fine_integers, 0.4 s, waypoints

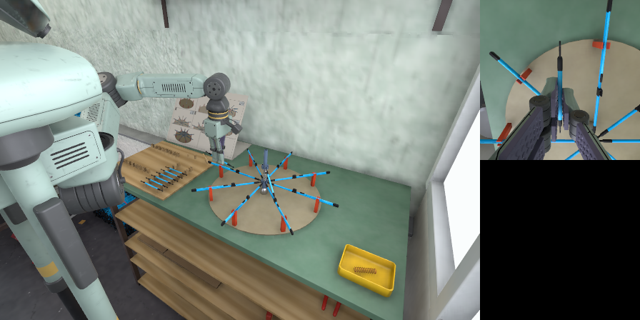R 610 -62 147, 0 3 -100, 100 0 0, 3. Base. Camera 25 -530 562, 73 48 -50, 54 -84 -1
61038,-6236,14685,-22031,-22131,-394,337,0,0,0

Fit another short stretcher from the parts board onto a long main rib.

62648,-22917,16983,-21223,-21165,-2130,0,-7,1,-1
